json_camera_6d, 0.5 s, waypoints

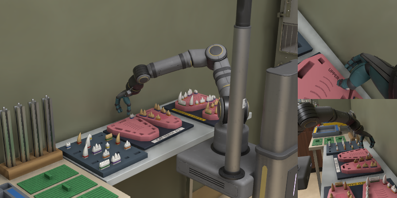R -110 55 1952, 4 94 35, -75 -20 63, 39, tips 13 13 105, 17 64 105, 3 65 105. Base. Camera 1605, 0 -94 -34
{"arm": {"position": [-0.110, 0.055, 1.952], "rotation": [-0.657, 0.291, -0.696, -0.753, -0.200, 0.627], "gripper": 0.039, "thumb": [0.013, 0.013, 0.105], "index": [0.017, 0.064, 0.105], "middle": [0.003, 0.065, 0.105]}, "base": [0.000, 0.000, 0.000]}

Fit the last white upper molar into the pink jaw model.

{"arm": {"position": [-0.250, 0.101, 1.801], "rotation": [-0.686, 0.262, -0.679, -0.727, -0.228, 0.647], "gripper": 0.039, "thumb": [0.013, 0.014, 0.105], "index": [0.017, 0.065, 0.105], "middle": [0.003, 0.065, 0.105]}, "base": [0.000, 0.000, 0.000]}
